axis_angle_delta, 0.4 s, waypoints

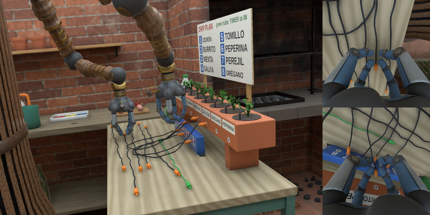R 655 -12 116, 6 3 -100, 36 93 5, 26, tips 0 -23 179, 23 0 179, 0 23 179, -23 0 179. L 430 152 42, 0 0 -100, -70 -72 0, 27, tips 0 23 179, 23 0 179, 0 -23 179, -23 0 179. Base. Camera 402 -1271 434, 15 97 -20, 98 -17 -9

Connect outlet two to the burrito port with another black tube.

right position: 2.5 0.9 -2.9; rotation: 0.05 -0.61 0.79 3.3; gripper: 2.3; thumb: 0.0 0.1 -0.1; index: -0.1 0.0 0.0; middle: 0.0 -0.1 0.0; ring: 0.1 0.0 0.0
left position: 0.0 0.0 0.0; gripper: 2.7; thumb: 0.0 0.0 0.1; index: 0.0 0.0 0.0; middle: 0.0 0.0 0.0; ring: 0.0 0.0 0.0
base: 0.0 0.0 0.0
